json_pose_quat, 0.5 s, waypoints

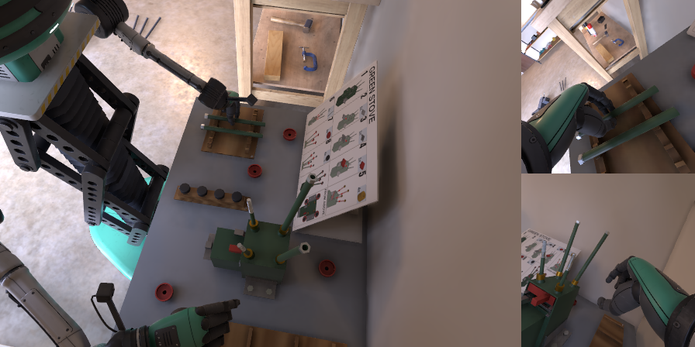R 443 -366 230, 59 49 -64, 68 14 72, 20, tips 15 23 124, 15 71 125, 7 43 74, -10 40 66, -21 39 60. L 323 219 29, 6 -10 -99, -1 -100 10, 10, tips 15 -35 124, 23 -59 125, 6 -59 126, -10 -40 64, -21 -39 58. Base. Camera 511 -445 883, -7 49 -87, 99 17 2
{"right": {"position": [0.443, -0.366, 0.230], "rotation": [0.112, 0.513, 0.747, 0.407], "gripper": 0.020, "thumb": [0.015, 0.023, 0.124], "index": [0.015, 0.071, 0.125], "middle": [0.007, 0.043, 0.074], "ring": [-0.010, 0.040, 0.066], "little": [-0.021, 0.039, 0.060]}, "left": {"position": [0.323, 0.219, 0.029], "rotation": [0.049, 0.998, -0.002, 0.029], "gripper": 0.010, "thumb": [0.015, -0.035, 0.124], "index": [0.023, -0.059, 0.125], "middle": [0.006, -0.059, 0.126], "ring": [-0.010, -0.040, 0.064], "little": [-0.021, -0.039, 0.058]}, "base": [0.000, 0.000, 0.000]}

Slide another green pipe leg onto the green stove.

{"right": {"middle": [0.006, 0.044, 0.074]}, "left": {"position": [0.324, 0.219, 0.030], "gripper": 0.000, "thumb": [0.016, -0.048, 0.120], "index": [0.023, -0.053, 0.123], "middle": [0.006, -0.051, 0.122], "ring": [-0.010, -0.040, 0.059], "little": [-0.021, -0.040, 0.054]}}
